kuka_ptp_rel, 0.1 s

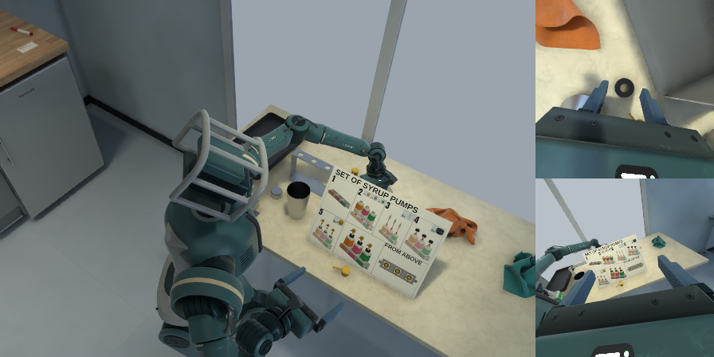R joints 30 56 32 143 -75 78 16, 320 -211 444, 64 73 -23, 75 -67 -3, 110. L joints 80 57 -93 64 -72 68 -64, 555 395 59, 13 -31 -94, -91 -41 1, 56. Torso joints 381. Base. Camera 238 -767 1420, -5 67 -74, 100 9 1

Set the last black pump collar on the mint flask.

L: PTP_REL {A1 -0.63, A2 -0.22, A3 -0.02, A4 -0.14, A5 -0.02, A6 -0.63, A7 -0.11}
